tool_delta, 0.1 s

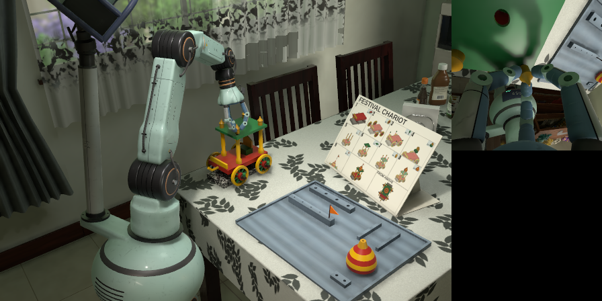R -6 733 1557, 16 96 -23, 48 -27 -83, 17, tips 0 -17 146, 14 8 147, -14 8 147. Base. Camera 961, -3 47 88, 100 6 0

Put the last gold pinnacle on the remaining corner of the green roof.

R500498506500500500485t500505498i493496497m507497497
